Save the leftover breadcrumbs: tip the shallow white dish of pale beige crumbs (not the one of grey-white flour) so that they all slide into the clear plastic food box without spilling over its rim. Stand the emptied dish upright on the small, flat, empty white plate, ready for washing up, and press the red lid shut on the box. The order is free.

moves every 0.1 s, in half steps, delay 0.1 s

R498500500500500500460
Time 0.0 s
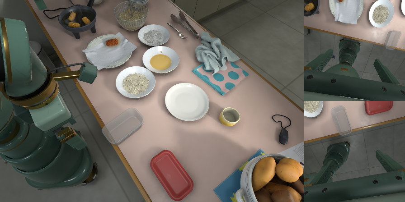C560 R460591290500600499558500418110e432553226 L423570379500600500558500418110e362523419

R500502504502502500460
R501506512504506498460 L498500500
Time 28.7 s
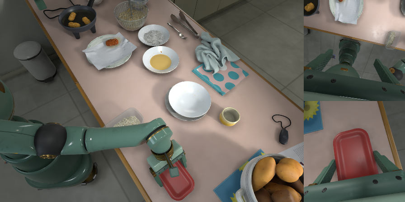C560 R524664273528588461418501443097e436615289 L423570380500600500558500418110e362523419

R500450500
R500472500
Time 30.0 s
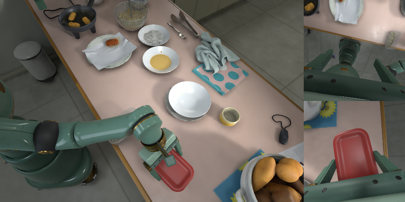C560 R519649279537587468432502426097e430621293 L423570380500600500558500418110e362523419

R466490538500462500500
R466496538498460498500
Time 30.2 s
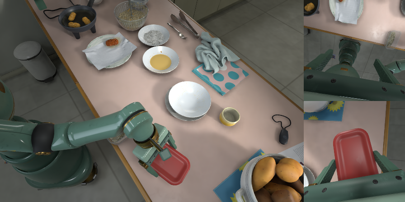C560 R516647282541587474443502418097e426625293 L423570380500600500558500418110e362523419

R466498538500460498500
R464500538500462500500
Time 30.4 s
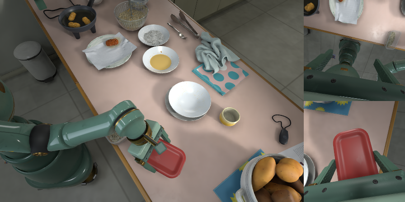C560 R512647286545587479455502411097e421628293 L423570380500600500558500418110e362523419

R464500536500464500500
R466500536500462500500e467520486
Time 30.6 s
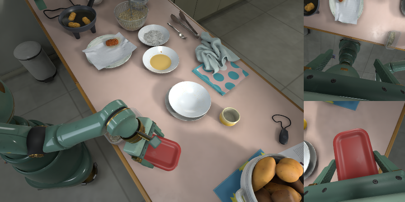C560 R508646290548587486468502405097e418630293 L423570379500600500558500418110e362523419

R466500538500462498500e471518484
R464500538500462498500e471516486
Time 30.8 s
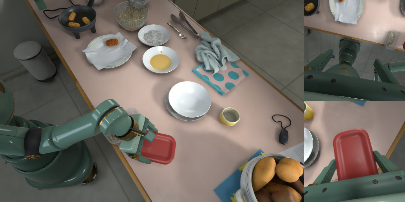C560 R505647294549587492481502402097e414632292 L423570380500600500558500418110e362523419

R462500538500460500500
R464500538500462500500
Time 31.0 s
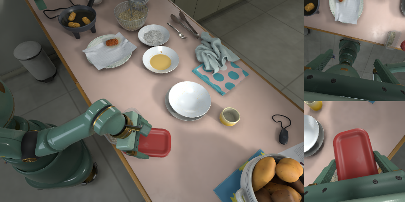C560 R501647298551586499495502400097e411634290 L423570379500600500558500418110e362523419

R464500538500462500500
R464500538502462500500
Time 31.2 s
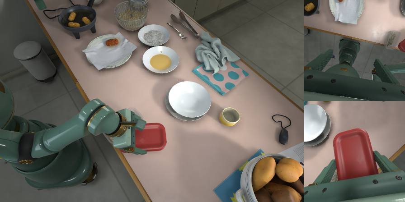C560 R497647302550586506509501400097e408636289 L423570380500600500558500418110e362523419

R462500536502462498500
R460498537500462496500
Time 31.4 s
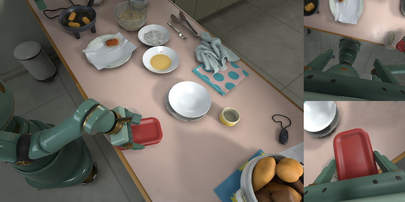C560 R494647306549586513523502403097e406637288 L423570380500600500558500418110e362523419

R460500537498462492500
R458500535497464488500
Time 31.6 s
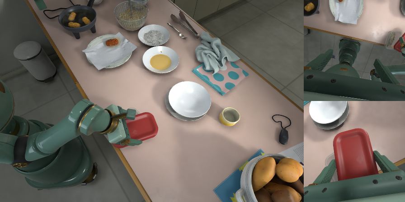C560 R490647310548585520536501407097e403638287 L423570380500600500558500418110e362523419

R460502533499466486500
R464504528499470486500
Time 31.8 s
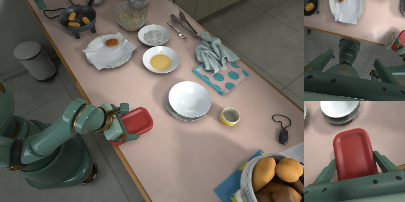C560 R485647314549584525548498412097e399639284 L423570380500600500558500418110e362523419

R469508524499474488500
R479510515500484492500
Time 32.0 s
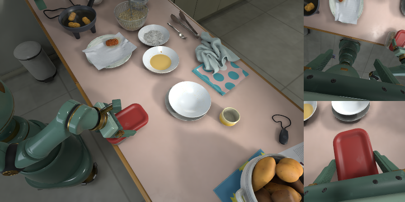C560 R481647317550581530558495418097e396640281 L423570380500600500558500418110e362523419

R488508507500492496500
R496506502500496498500
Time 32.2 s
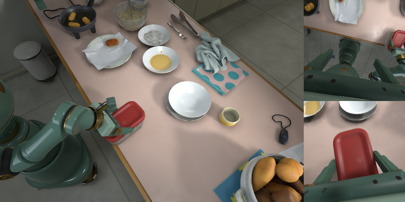C560 R479648319550580534563493423097e393641278 L423570380500600500558500418110e362523419

R498502500
hold
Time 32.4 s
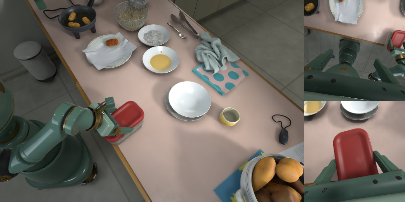C560 R479649319550579534564492424097e392641277 L423570380500600500558500418110e362523419

hold
R494502498500500498500
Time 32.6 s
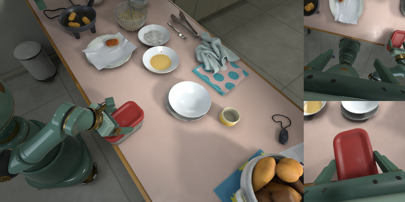C560 R478649319550579534564492424097e392641277 L423570380500600500558500418110e362523419

R490506499498500498500
R490512499
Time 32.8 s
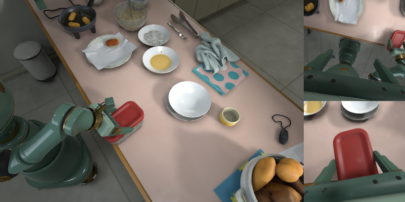C560 R478649319551579534564492424097e392641277 L423570380500600500558500418110e362523419

R494518498
R498520500
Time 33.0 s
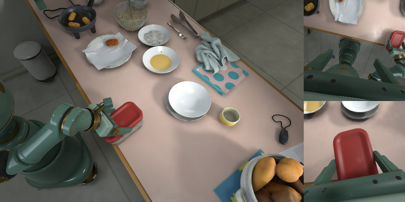C560 R477650319551579534564491424097e390641277 L423570380500600500558500418110e362523419

R502516500
R506510502
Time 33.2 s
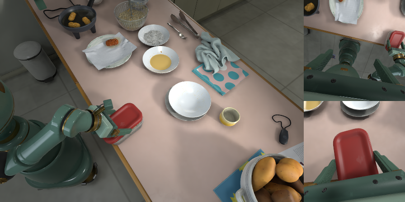C560 R477653319551579534564491424097e389641276 L423570380500600500558500418110e362523419

R508504502
R510502501
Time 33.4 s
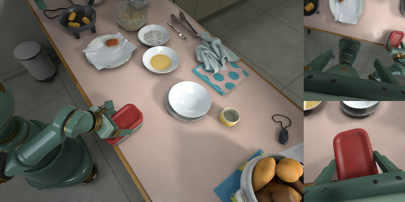C560 R477654319551579534564491424097e389641276 L423570380500600500558500418110e362523419

R508502502498500504500
R506504500497500508500
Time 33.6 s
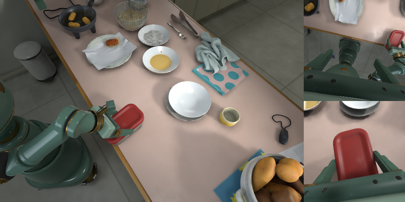C560 R479654319551579534564491424097e390641276 L423570380500600500558500418110e362523419

R504508498497500510500
R502508498499500512500
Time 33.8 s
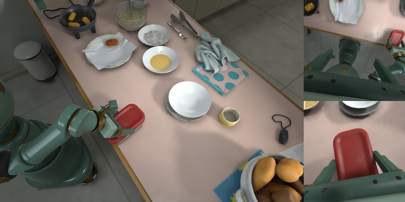C560 R479655319548581533564492424097e392641277 L423570380500600500558500418110e362523419

R500508500501500512500
R500508500503500510500
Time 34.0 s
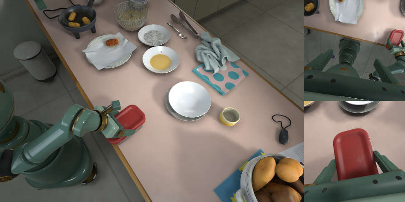C560 R480656319545583532565494424097e394640278 L423570380500600500558500418110e362523419

R502506500502500508500
hold
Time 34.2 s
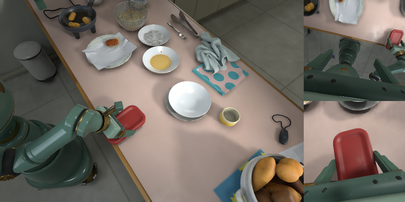C560 R480657319542585533565497424097e395640278 L423570380500600500558500418110e362523419

R500500498
hold
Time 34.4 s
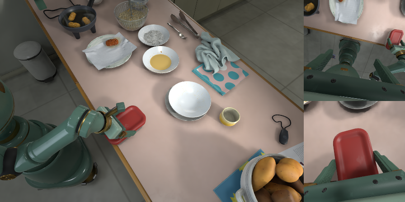C560 R480657319540585534565499424097e396640279 L423570380500600500558500418110e362523419

hold
hold
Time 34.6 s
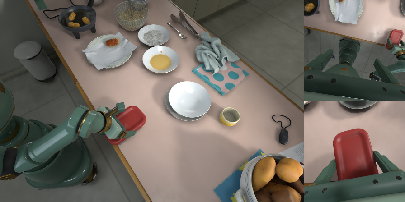C560 R480657319540585534565499424097e396640278 L423570380500600500558500418110e362523419

hold
hold
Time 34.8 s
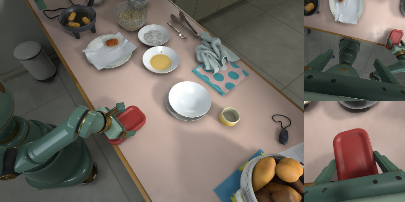C560 R480657319540585534565499424097e396640278 L423570380500600500558500418110e362523419

R498500498
hold
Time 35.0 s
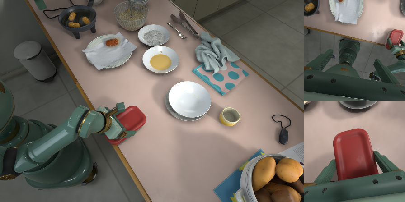C560 R480657319540585534565499424097e396640278 L423570380500600500558500418110e362523419

hold
hold
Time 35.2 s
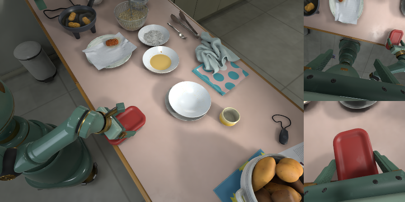C560 R480657319540585534565499424097e396640278 L423570380500600500558500418110e362523419

R500502500
R500508500
R500512500
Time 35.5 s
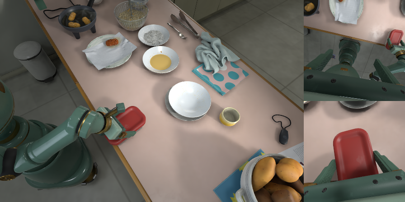C560 R480658319540585534565499424097e396640278 L423570380500600500558500418110e362523419

R500514500
R498516500
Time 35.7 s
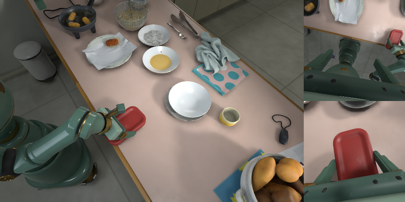C560 R480658319540585534565500424097e395640278 L422570379500600500558500418110e362523419

R500518500
R500520500
R500522500
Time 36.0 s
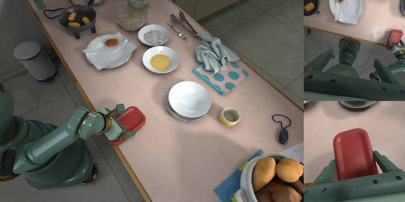C560 R480659319541585534565500424097e395640278 L422570380500600500558500418110e362523419

hold
hold
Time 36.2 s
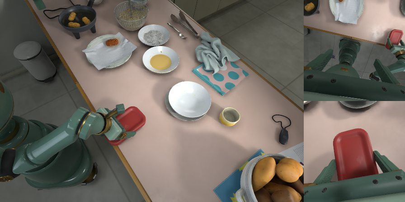C560 R480659319541584535565500424097e395640278 L422570379500600500558500418110e362523419

R502504500498500502500
R500508500
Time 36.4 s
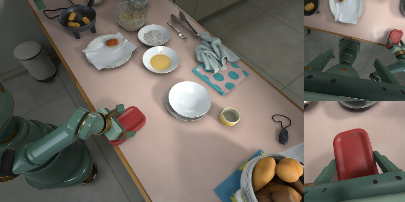C560 R480659319541584535565500424097e395640277 L422570380500600500558500418110e362523419

hold
R498508498496500502513
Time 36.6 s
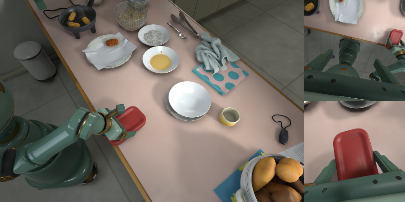C560 R480659319541585535565500424097e395640278 L423570380500600500558500418110e362523419

hold
hold
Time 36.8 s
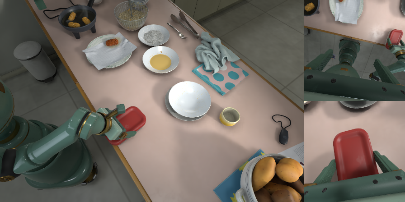C560 R480659319540585535565500424097e395640278 L422570380500600500558500418110e362523419

hold
hold
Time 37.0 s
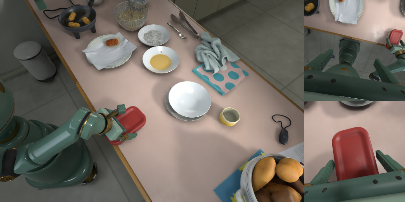C560 R480660319540585534565500424110e395640278 L423570380500600500558500418110e362523419

R498488500
R500474500
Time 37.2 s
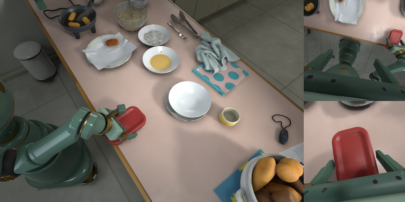C560 R480660319540585533565500424110e395640278 L423570380500600500558500418110e362523419

R498456500502500498500
R496440498502500494500
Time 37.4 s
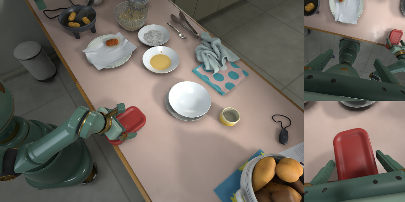C560 R480657319540585533565500424110e396640278 L423570380500600500558500418110e362523419

R488430495505500486500
R479426491509500477500
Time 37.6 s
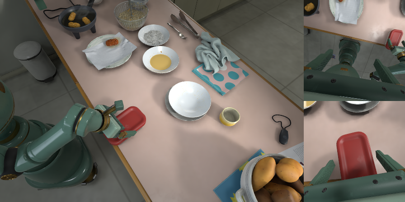C560 R479651319541584534565499424110e397640279 L423570380500600500558500418110e362523419

R471426490510500473500
R471428490512500471500e457506487
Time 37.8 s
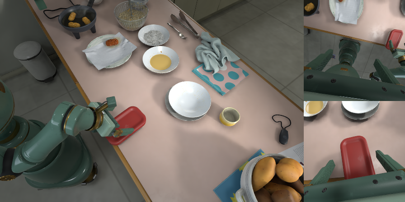C560 R477644318548580536565496424110e395640278 L423570380500600500558500418110e362523419

R478444493510500475500
R484460495507500482500
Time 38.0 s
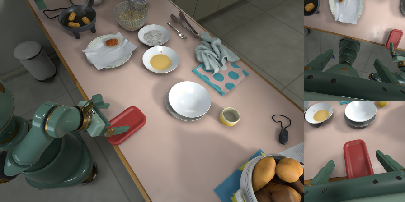C560 R474636317556573540564492424110e391641276 L423570379500600500558500418110e362523419

R492480497
hold
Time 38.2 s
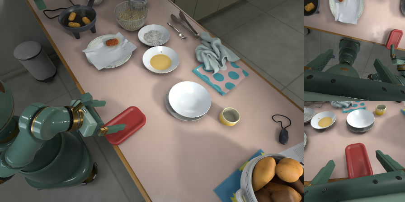C560 R473632316561568541563490423110e388641275 L422570380500600500558500418110e362523419

hold
hold
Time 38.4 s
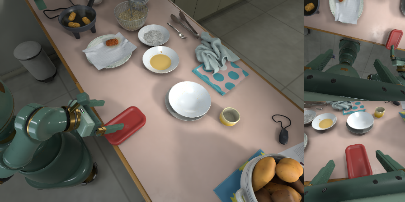C560 R472631316561567542563490423110e387641275 L423570380500600500558500418110e362523419

hold
hold
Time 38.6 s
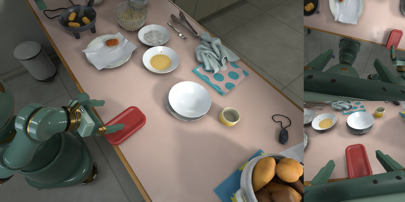C560 R472631316561567542563490423110e387641275 L423570380500600500558500418110e362523419

hold
hold
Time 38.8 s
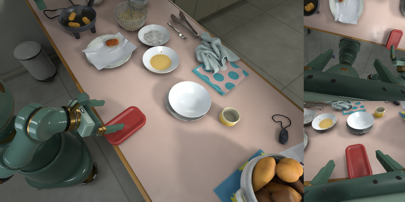C560 R472631316561567542563490423110e387641275 L423570380500600500558500418110e362523419

hold
hold
